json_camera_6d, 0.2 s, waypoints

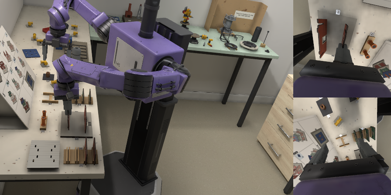R -413 -178 1428, -19 83 53, 98 14 13, 94. L -326 56 1293, -8 83 55, -98 4 -20, 3. Base. Camera 863, 19 -83 -53
{"right": {"position": [-0.413, -0.178, 1.428], "rotation": [-0.033, -0.543, 0.839, 0.981, 0.142, 0.130], "gripper": 0.094}, "left": {"position": [-0.326, 0.056, 1.293], "rotation": [0.192, 0.555, -0.809, -0.978, 0.044, -0.202], "gripper": 0.003}, "base": [0.000, 0.000, 0.000]}

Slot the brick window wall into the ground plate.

{"right": {"position": [-0.413, -0.178, 1.428], "rotation": [-0.033, -0.543, 0.839, 0.981, 0.142, 0.130], "gripper": 0.094}, "left": {"position": [-0.327, 0.060, 1.296], "rotation": [0.192, 0.555, -0.809, -0.978, 0.044, -0.202], "gripper": 0.000}, "base": [0.000, 0.000, 0.000]}
